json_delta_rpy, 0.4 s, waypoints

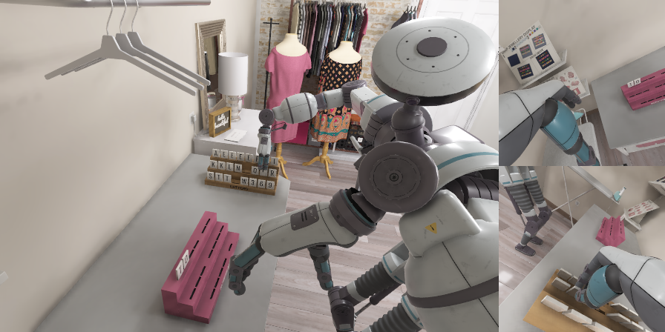R 436 -619 137, -2 -13 -99, 20 97 -13, 1, tips 21 46 154, 30 67 155, 6 69 154. L 459 380 495, -1 -1 -100, -100 1 1, 119, tips 21 14 152, 30 -130 154, 6 -130 154. Base. Camera 529 699 894, -1 -87 -50, -100 -2 5

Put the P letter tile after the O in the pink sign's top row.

{"right": {"position": {"x": 7.3, "y": 19.5, "z": 46.7}, "rotation": {"roll": -0.5, "pitch": -0.3, "yaw": 2.6}, "grip": 0.00, "thumb": {"thumb_x": 1.0, "thumb_y": 15.6, "thumb_z": -4.9}, "index": {"index_x": -0.7, "index_y": -11.9, "index_z": -3.9}, "middle": {"middle_x": 0.2, "middle_y": -3.3, "middle_z": -1.5}}, "left": {"thumb": {"thumb_x": -0.1, "thumb_y": 0.0, "thumb_z": 0.0}}, "base": {"forward": 0.0, "left": -0.2, "turn_left": 0.0}}
